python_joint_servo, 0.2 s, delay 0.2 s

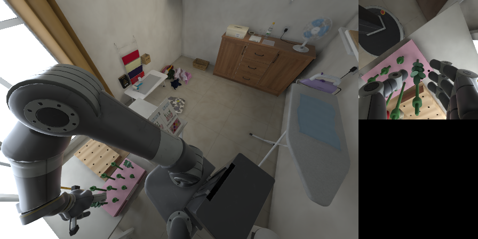R joints -34 30 32 119 -36 43 3, 284 409 974, 0 1 -100, 37 93 1, 47, tips 0 -36 176, 30 34 178, 0 34 178, -30 35 178. Torso joints 838. Base. Camera -9 107 1696, 41 -40 -82, -70 -71 0
arm.servo_j([-0.590, 0.525, 0.554, 2.079, -0.637, 0.744, 0.057])
arm.gripper.move(0.047)
arm.move_thumb(0.000, -0.036, 0.176)
arm.move_index(0.030, 0.034, 0.178)
arm.move_middle(0.000, 0.034, 0.178)
arm.move_ring(-0.030, 0.035, 0.178)
torso.move(0.838)
base.move(0.000, 0.000, 0.000)

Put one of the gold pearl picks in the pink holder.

arm.servo_j([-0.539, 0.444, 0.612, 2.030, -0.588, 0.887, -0.063])
arm.move_index(0.030, 0.035, 0.178)
arm.move_middle(0.000, 0.035, 0.178)
arm.move_ring(-0.030, 0.035, 0.179)
